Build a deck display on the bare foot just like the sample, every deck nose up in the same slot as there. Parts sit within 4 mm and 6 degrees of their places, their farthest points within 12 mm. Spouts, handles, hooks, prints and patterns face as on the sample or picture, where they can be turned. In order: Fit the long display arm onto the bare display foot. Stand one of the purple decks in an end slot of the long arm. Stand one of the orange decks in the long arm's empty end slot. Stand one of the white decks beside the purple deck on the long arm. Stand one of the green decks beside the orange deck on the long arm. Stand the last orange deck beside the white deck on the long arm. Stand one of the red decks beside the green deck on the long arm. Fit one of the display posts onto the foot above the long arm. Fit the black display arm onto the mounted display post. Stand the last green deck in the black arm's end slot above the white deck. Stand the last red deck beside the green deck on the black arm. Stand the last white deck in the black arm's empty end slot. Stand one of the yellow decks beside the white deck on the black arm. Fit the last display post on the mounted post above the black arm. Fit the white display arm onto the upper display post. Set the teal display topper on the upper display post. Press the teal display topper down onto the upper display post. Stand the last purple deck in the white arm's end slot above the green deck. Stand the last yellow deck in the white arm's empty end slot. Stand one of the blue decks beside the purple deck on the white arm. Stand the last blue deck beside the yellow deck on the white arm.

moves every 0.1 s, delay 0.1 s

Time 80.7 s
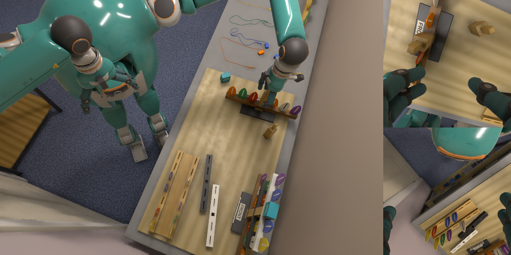C568 R442651333500600500582500558126t500425646i512574647m488574647e382606292 L560694355492600500500500400053t500535645i512465646m488466646e553627431

L467517456499471505500
L468518456498471505500
L468518457498470504500
L468519458498470504500
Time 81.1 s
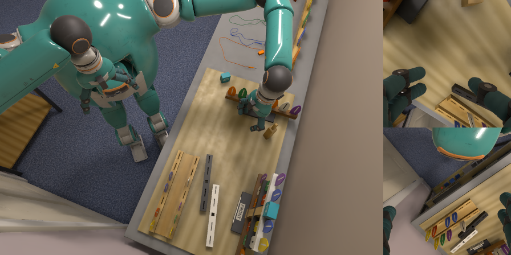C568 R442651333500600500582500558126t500425646i512574647m488574647e382606292 L546701335486599493542500409053t500535645i512465646m488466646e558637416

L468519457497470504500
L468519457497471504500
L468520457496471503500
L468520457495470503500
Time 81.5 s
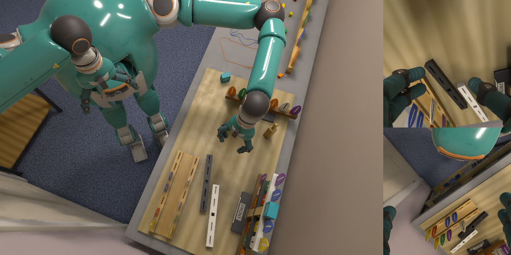C568 R442651333500600500582500558126t500425646i512574647m488574647e382606292 L532710316486598483577500437053t500535645i512465646m488466646e558646400

L467520458495470503500
L468523460495472502500
L472526463494475502500
L482530476495483501500
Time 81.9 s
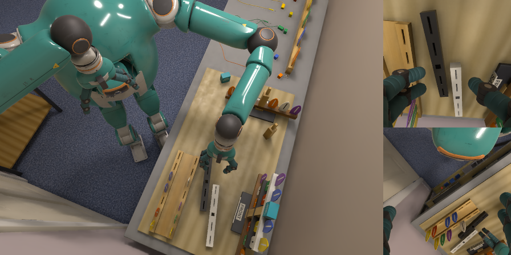C568 R442651333500600500582500558126t500425646i512574647m488574647e382606292 L518719297493595471597500475053t500535645i512465646m488466646e554656384

L492530490497492501500e493516492
L498519498498497500500
L500507500
hold
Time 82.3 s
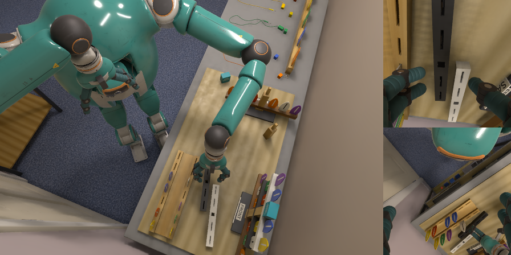C568 R442651333500600500582500558126t500425646i512574647m488574647e382606292 L514729292496594466599500486053t500535645i512465646m488466646e550663378

hold
L500509500500501501500
L500519500
L500523501
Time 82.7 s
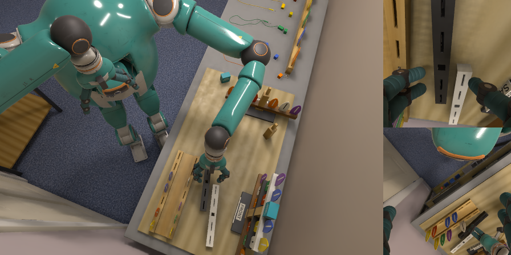C568 R442651333500600500582500558126t500425646i512574647m488574647e382606292 L514732292495594466599500486053t500535645i512465646m488466646e550664378

L500520500
L500514500
L500509500
L500504500
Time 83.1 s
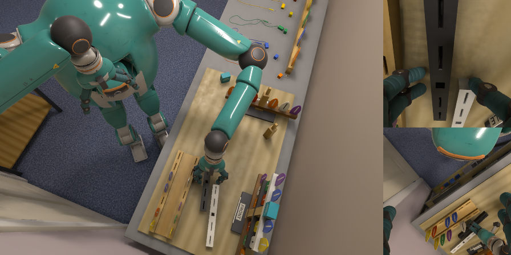C568 R442651333500600500582500558126t500425646i512574647m488574647e382606292 L514740292495594467599500486053t500535645i512465646m488466646e549668378

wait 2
Lt500496500i500503500m500504500
Li500504500m500505500
Lt500495500
Lt500496500i500504500m500505500
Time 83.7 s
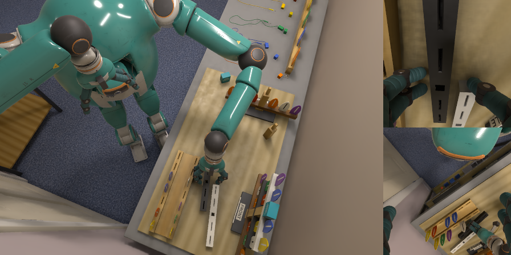C568 R442651333500600500582500558126t500425646i512574647m488574647e382606292 L514740292495594466599500486048t500533645i512467646m488468646e548669378

Lt500496500i500504500m500504500
Lt500496500i500504500m500504500
Lt500496500i500504500m500504500
Lt500496500i500504500m500504500
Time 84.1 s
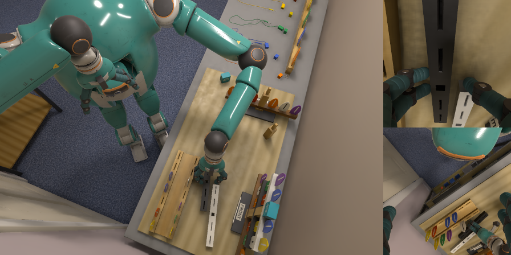C568 R442651333500600500582500558126t500425646i512574647m488574647e382606292 L514740292495594466599500486039t500528645i512471646m488473646e549669378

Lt500496500i500504500m500505500
Lt500496500i500504500m500505500
Lt500496500i500504500m500505500
Lt500496500m500505500
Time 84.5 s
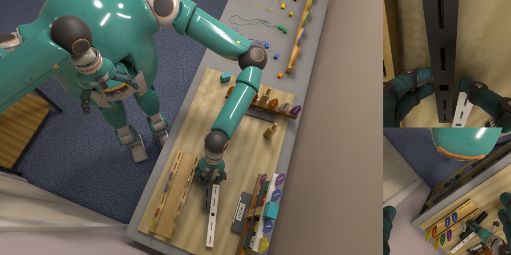C568 R442651333500600500582500558126t500425646i512574647m488574647e382606292 L514740292495594466599500486029t500523645i512476646m488478646e549669378

Lt500496500i500504500m500505500
Lt500496500i500503501m500505500
Lt500501500i500503501m500500499
Li500504500m500500499
Lt500493498i500504498m500506498
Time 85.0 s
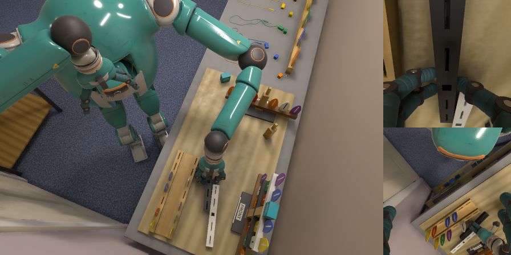C568 R442651333500600500582500558126t500425646i512574647m488574647e382606292 L514740292495594466599500486022t500520646i512480647m488481647e549669378

Lt500480492i500512495m500516495
Lt500470485i500520491m500523491
Lt500469483i500523490m500525489
L500498500
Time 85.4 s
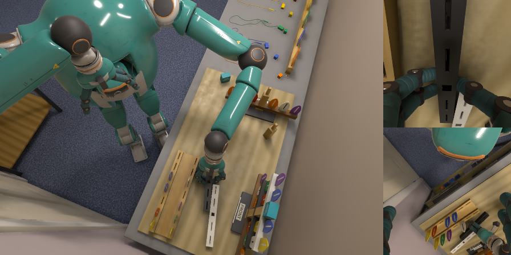C568 R442651333500600500582500558126t500425646i512574647m488574647e382606292 L514740292495594466599500486018t500518645i512482646m488483646e549669378

L502488502499502500500t500471484
L505476507499505500500m500526489
L515469520500512501500
L525468534501521501500
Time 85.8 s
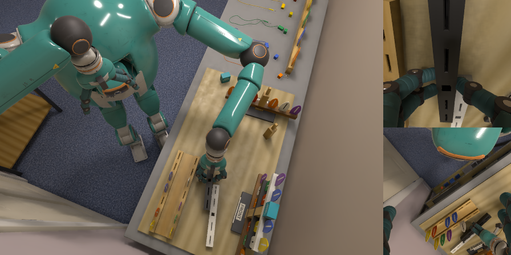C568 R442651333500600500582500558126t500425646i512574647m488574647e382606292 L515735294494594466598500482018t500517644i512482646m488483646e550666380

L531470542501526501500
L533471545500528501500
L534472546500529501500
L534472545501529500500
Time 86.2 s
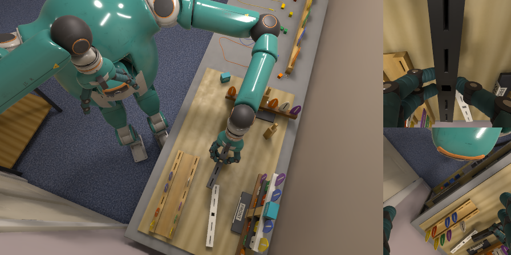C568 R442651333500600500582500558126t500425646i512574647m488574647e382606292 L527721311481594471586501449018t500517644i512482646m488483646e558654399

L534472545501529500500
L534473545501529500500
L534473545500529500500
L534474545500529501500
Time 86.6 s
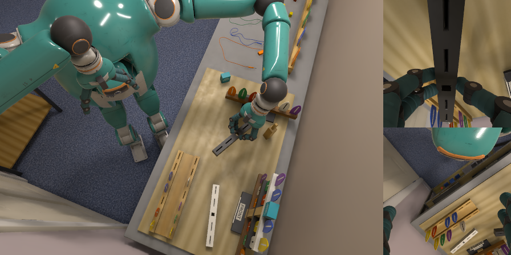C568 R442651333500600500582500558126t500425646i512574647m488574647e382606292 L542709331471594482556502417018t500517644i512482646m488483646e558642416

L533474546501530500500
L533475546501530500500
L534478546501529500500
L533480546501529500500
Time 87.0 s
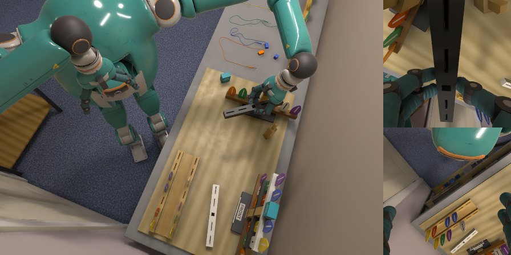C568 R442651333500600500582500558126t500425646i512574647m488574647e382606292 L556698352465594497515502401018t500517644i512482646m488483646e556634426

L532485546501528499500
L529492544501526499500
L521504531501519500500
L511512516501510500500
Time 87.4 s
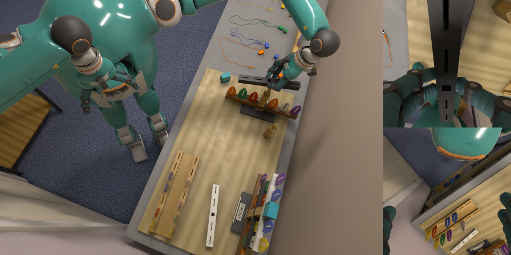C568 R442651333500600500582500558126t500425646i512574647m488574647e382606292 L570691373467594512474503403018t500517644i512482646m488483646e553628432

L504510506500504500500
L501504502t500472485m500527487
hold
hold
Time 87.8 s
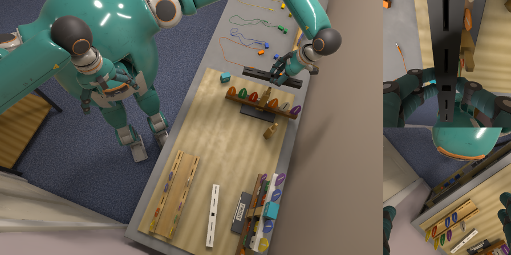C568 R442651333500600500582500558126t500425646i512574647m488574647e382606292 L573695378468594515465503406018t500517644i512482646m488483646e553628432

L499500490501501500500
L498500482501502500500
L498500480501502500500
L499499482501502500500e505508484
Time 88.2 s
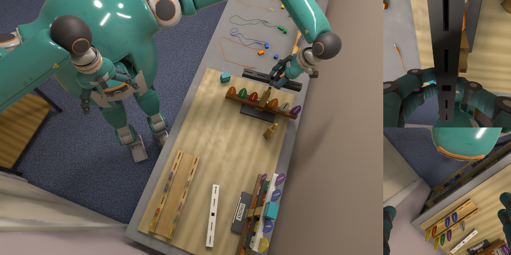C568 R442651333500600500582500558126t500425646i512574647m488574647e382606292 L573695374468593516464504407018t500517644i512482646m488483646e555631429

L499500489
hold
hold
hold
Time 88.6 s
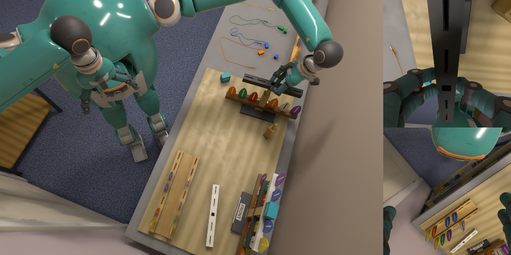C568 R442651333500600500582500558126t500425646i512574647m488574647e382606292 L572695369469593518462505408018t500517644i512482646m488483646e556634425

hold
L500501500499500501500
L500503501
L500504501
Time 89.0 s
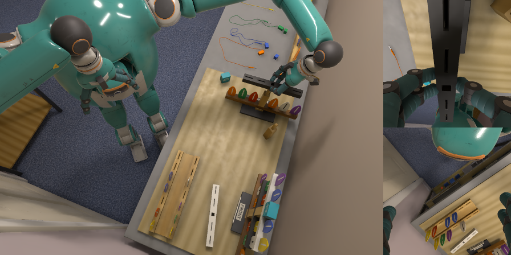C568 R442651333500600500582500558126t500425646i512574647m488574647e382606292 L572695369468593517462504408018t500517644i512482646m488483646e556634425

L500505500
L500506500
L500506500
L500505500
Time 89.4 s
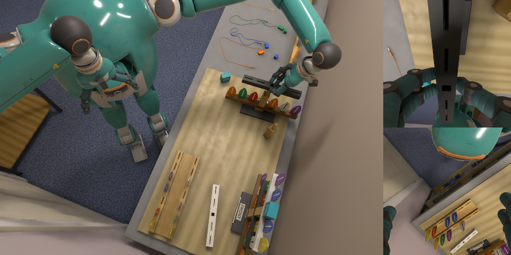C568 R442651333500600500582500558126t500425646i512574647m488574647e382606292 L572697369468593517462504408018t500517644i512482646m488483646e556634425

L500506500
L500507500
L500508500
L500508500
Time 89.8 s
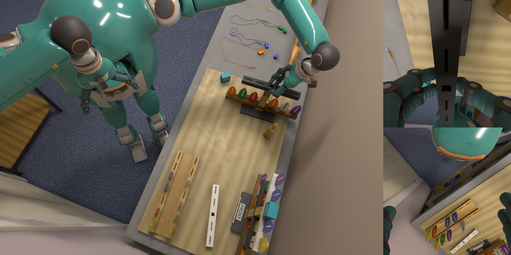C568 R442651333500600500582500558126t500425646i512574647m488574647e382606292 L572699369468593517462504408018t500517644i512482646m488483646e556635425

L500508500
L500508500
L500508500
L500508500
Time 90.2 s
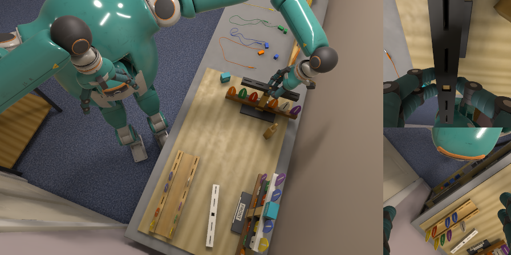C568 R442651333500600500582500558126t500425646i512574647m488574647e382606292 L572701369468593517462504408018t500517644i512482646m488483646e556635425

L500509500
L500509500
L500508500
L500507500
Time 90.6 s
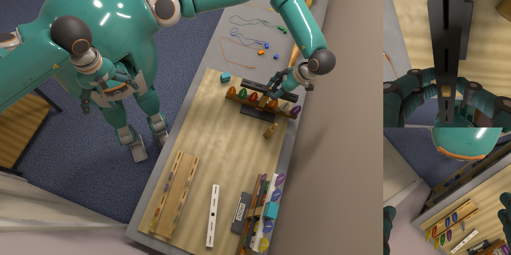C568 R442651333500600500582500558126t500425646i512574647m488574647e382606292 L572704369468593517462504408018t500517644i512482646m488483646e557636425

L500508500
L500508500t500472486m500527487
L500508500
L500508500
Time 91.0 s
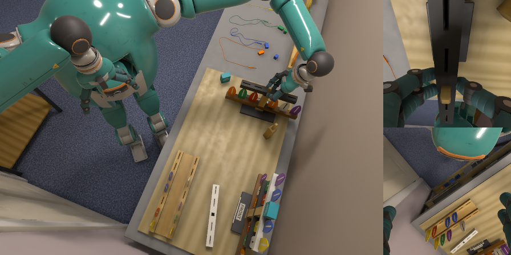C568 R442651333500600500582500558126t500425646i512574647m488574647e382606292 L572706369468593517462504408018t500517644i512482646m488483646e557637425

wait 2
Lt500479491i500518493m500521491
L500501500t500493497i500506498m500508497
Lt500501500i500499500m500499500
L500499499t500502500i500498500m500498500
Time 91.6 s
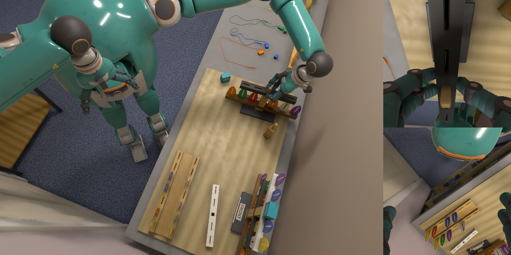C568 R442651333500600500582500558126t500425646i512574647m488574647e382606292 L572707369468593517462504408019t500518645i512481646m488482646e557637424

L500487500t500503500i500497500m500497500
L500474500499499500500t500503500i500496500m500496500
L498466498499498500500t500509500i500492500m500491500
L493467492499497499500
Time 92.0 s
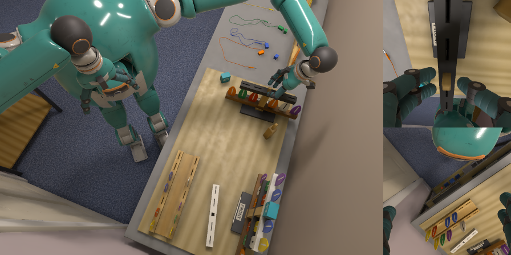C568 R442651333500600500582500558126t500425646i512574647m488574647e382606292 L572700369468593516463503407027t500522645i512477646m488478646e556635425

L481479477499491498500
L469492463500484498500
L463501455500480499500t500502500
L461504452499479499500t500501501
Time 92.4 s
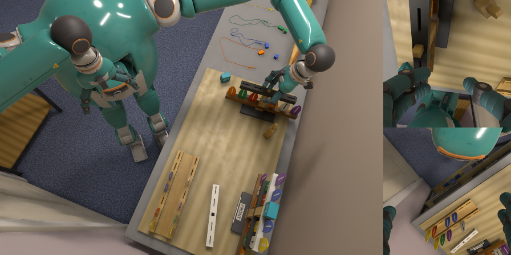C568 R442651333500600500582500558126t500425646i512574647m488574647e382606292 L562692357468594510480503402041t500529645i512471646m488471646e556634423

L459505451499479498500
L459506451499478498500
L459506451500478498500
L459506451500478498500e499511463
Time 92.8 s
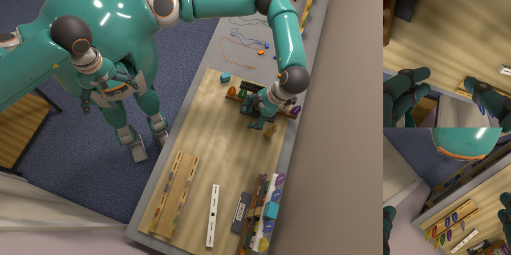C568 R442651333500600500582500558126t500425646i512574647m488574647e382606292 L545694334470595498512502401042t500530646i512471646m488471646e558640412

L459507450500478499500e496509460
L460507451500479499500
L460506451500479498500
L459508451500478498500
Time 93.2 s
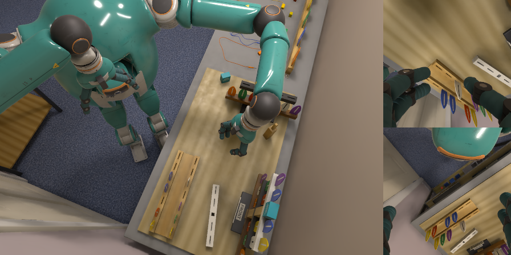C568 R442651333500600500582500558126t500425646i512574647m488574647e382606292 L527697312475596490543502410042t500530646i512471646m488471646e557645394

L459507450500478498500
L459507450501478499500
L459507451501478499500
L459507451501479498500
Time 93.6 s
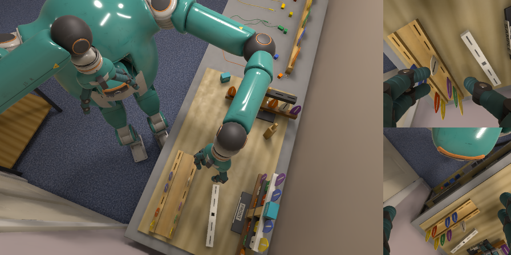C568 R442651333500600500582500558126t500425646i512574647m488574647e382606292 L509701289481597485570502428042t500530646i512471646m488471646e548649371

L459508451501479498500
L460509451501479499500
L462512453501480499500
L466515458502482498500
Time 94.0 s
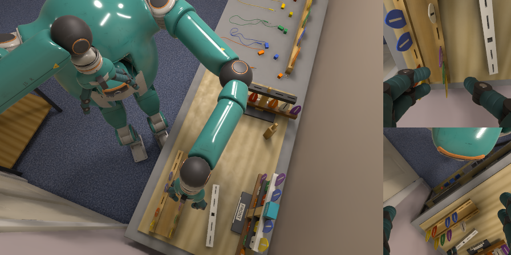C568 R442651333500600500582500558126t500425646i512574647m488574647e382606292 L492704267489598482589501453042t500530646i512471646m488471646e530650349

L477522472501488498500
L490527488501494499500
L500519497
L501506499
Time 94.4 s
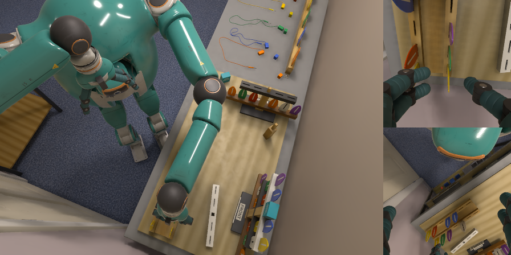C568 R442651333500600500582500558126t500425646i512574647m488574647e382606292 L483714257494599484595500468042t500530646i512471646m488471646e512653338

hold
hold
L501512501t500495500i500503500m500504500
L501524501i500504500m500505500
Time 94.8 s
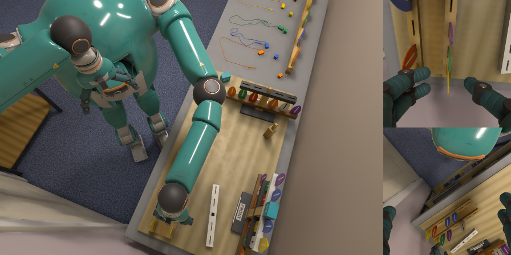C568 R442651333500600500582500558126t500425646i512574647m488574647e382606292 L483715257494598483595500468041t500530646i512471646m488471646e511654337

L501529500t500495500i500504500
L501525499t500495500i500504500m500505500
L500519500t500495500i500504500m500504500
L500511501t500495500i500504500m500505500
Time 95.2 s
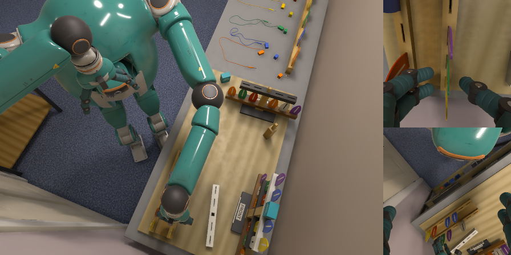C568 R442651333500600500582500558126t500425646i512574647m488574647e382606292 L484726257494598484595500467029t500523646i512476646m488477646e510659338

L500505500t500495500i500504500m500504500
Lt500495500i500504500m500504500
L500500500t500495500i500504500m500504500
Lt500495500i500504500m500504500
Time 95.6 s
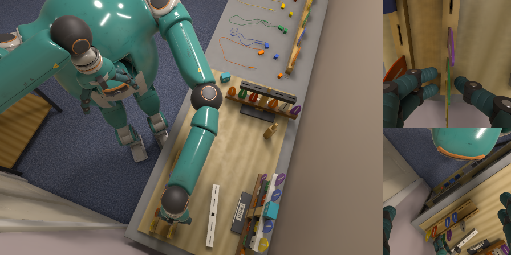C568 R442651333500600500582500558126t500425646i512574647m488574647e382606292 L484728257494598483595500467018t500517646i512481646m488482646e510661338

Lt500495500i500504500m500504500
Lt500495500i500504500m500505500
Lt500495500i500504500m500505500
Lt500495500i500504500m500505500
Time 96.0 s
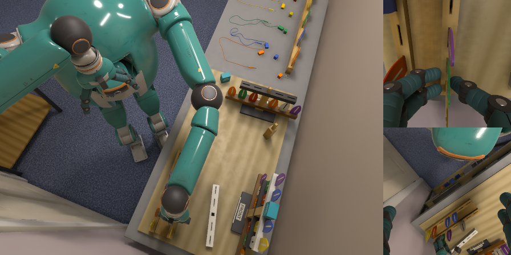C568 R442651333500600500582500558126t500425646i512574647m488574647e382606292 L484728257494598483595500467008t500511646i512485646m488487646e510661338

Lt500495500i500504500m500505500
Li500504500m500505500
Lt500499500i500504500m500501500
L500498500i500504500
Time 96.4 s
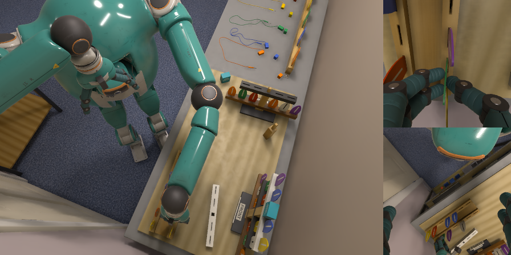C568 R442651333500600500582500558126t500425646i512574647m488574647e382606292 L484728257494598483595500467000t500507646i512490646m488491647e510661338

L500490500i500505500m500500499
L502480500500501500500t500494497i500502499m500505498
L511471501500505500500t500489495i500504498m500509497
L522467504500509501500t500485493i500507496m500512496
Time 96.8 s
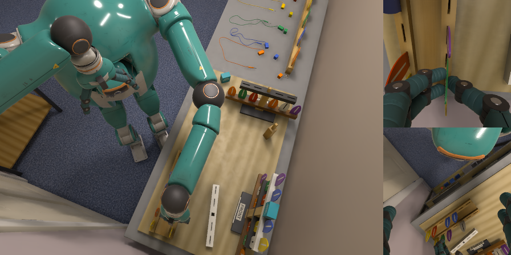C568 R442651333500600500582500558126t500425646i512574647m488574647e382606292 L485722257494598483594500466000t500507646i512491647m488491646e511659338

L536469513500514501500i500509496
L545474524501518501500
L547480533501519501500i500510496
L545484538500518500500t500488494
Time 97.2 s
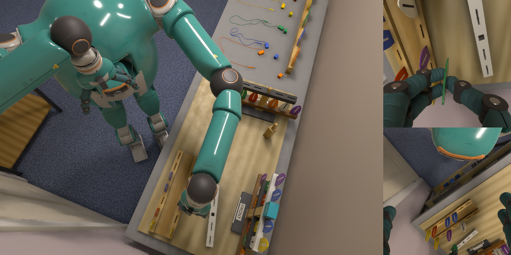C568 R442651333500600500582500558126t500425646i512574647m488574647e382606292 L501709265489598486584502446000t500505645i512491646m488492647e524652344

L543486540500518500500
L543487541501518500500
L542488542501518501500
L542488543501518501500
